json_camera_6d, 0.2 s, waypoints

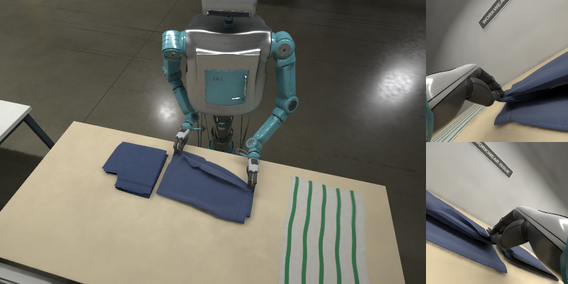R -183 55 1321, -17 98 8, -37 1 -93, 0, tips 14 46 122, 22 55 125, 3 54 124. L 182 218 1196, -15 98 9, -7 -10 99, 0, tips 13 -53 119, 21 -48 123, 3 -58 126. Base. Camera 1951, 1 -60 -80
{"right": {"position": [-0.183, 0.055, 1.321], "rotation": [0.915, 0.190, -0.357, -0.365, 0.012, -0.931], "gripper": 0.000, "thumb": [0.014, 0.046, 0.122], "index": [0.022, 0.055, 0.125], "middle": [0.003, 0.054, 0.124]}, "left": {"position": [0.182, 0.218, 1.196], "rotation": [-0.986, -0.147, -0.079, -0.065, -0.097, 0.993], "gripper": 0.000, "thumb": [0.013, -0.053, 0.119], "index": [0.021, -0.048, 0.123], "middle": [0.003, -0.058, 0.126]}, "base": [0.000, 0.000, 0.000]}

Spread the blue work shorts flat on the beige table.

{"right": {"position": [-0.181, 0.053, 1.325], "rotation": [0.913, 0.181, -0.366, -0.373, 0.009, -0.928], "gripper": 0.000, "thumb": [0.018, 0.069, 0.110], "index": [0.020, 0.035, 0.115], "middle": [0.005, 0.045, 0.120]}, "left": {"position": [0.184, 0.217, 1.202], "rotation": [-0.986, -0.146, -0.079, -0.065, -0.097, 0.993], "gripper": 0.000, "thumb": [0.018, -0.069, 0.110], "index": [0.020, -0.036, 0.116], "middle": [0.004, -0.047, 0.121]}, "base": [0.000, 0.000, 0.000]}
